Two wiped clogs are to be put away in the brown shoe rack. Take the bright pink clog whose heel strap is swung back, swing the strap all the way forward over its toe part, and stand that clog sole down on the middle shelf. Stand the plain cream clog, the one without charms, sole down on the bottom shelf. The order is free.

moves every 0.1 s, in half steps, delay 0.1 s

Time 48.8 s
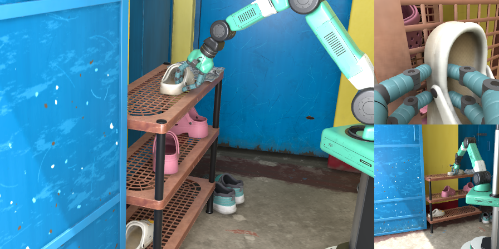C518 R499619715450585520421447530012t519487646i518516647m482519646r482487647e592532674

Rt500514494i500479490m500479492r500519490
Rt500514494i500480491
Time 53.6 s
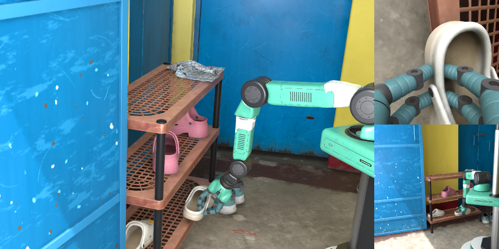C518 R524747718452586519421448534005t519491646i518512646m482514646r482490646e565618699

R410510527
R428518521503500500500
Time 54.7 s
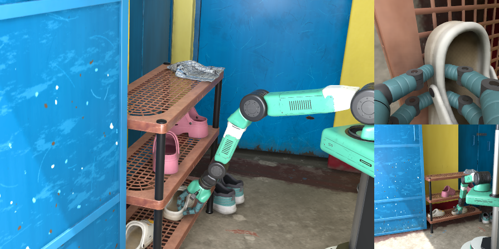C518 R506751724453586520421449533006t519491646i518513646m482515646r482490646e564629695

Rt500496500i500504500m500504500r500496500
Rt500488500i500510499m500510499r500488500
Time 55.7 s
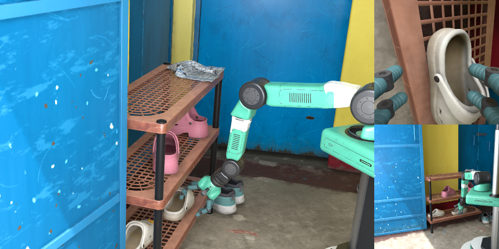C518 R515740717442578523428438531076t519454646i518545647m482546647r482455646e563618696

R617452466498500494500
R602460469498500494500
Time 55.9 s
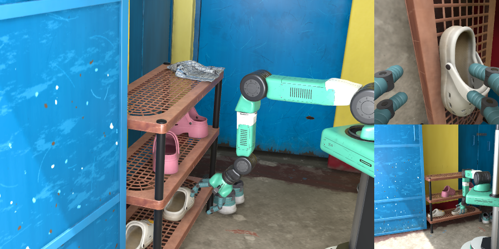C518 R526735714443579523427439531075t519454646i518545647m482546647r482455646e564612698

R579470476
R548480484498500497500
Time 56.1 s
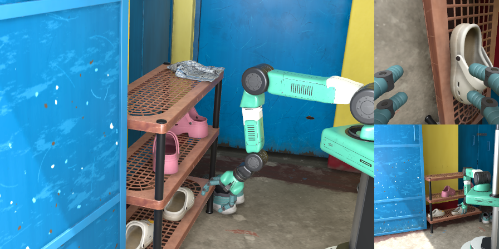C518 R536731711445580523426440531075t519454646i518545647m482546647r482455646e565607700

R522492493
hold
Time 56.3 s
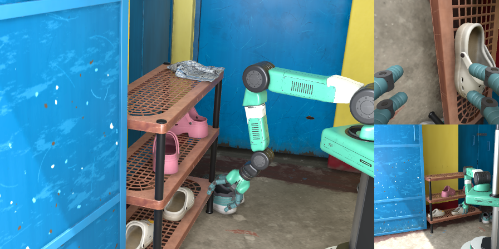C518 R540730709445581522426441532075t519454646i518545647m482546647r482455646e566605701

R500502500
hold
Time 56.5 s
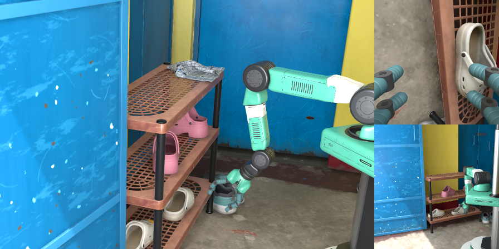C518 R540730709445581522426441532075t519454646i518545647m482546647r482455646e566604701

hold
hold
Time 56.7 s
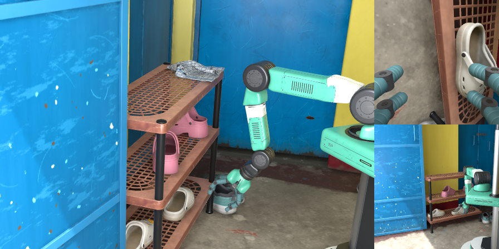C518 R540730709445581522426441532075t519454646i518545647m482546647r482455646e566604701

hold
hold
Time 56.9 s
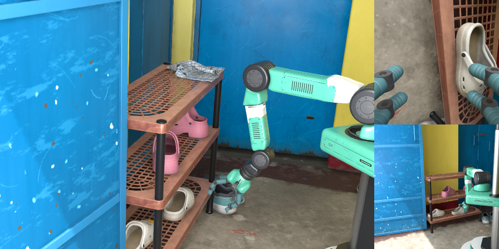C518 R540730709445581522426441532075t519454646i518545647m482546647r482455646e566604701

hold
hold
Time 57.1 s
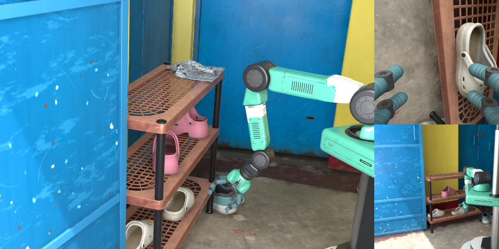C518 R540730709445581522426441532075t519454646i518545647m482546647r482455646e566604701

done
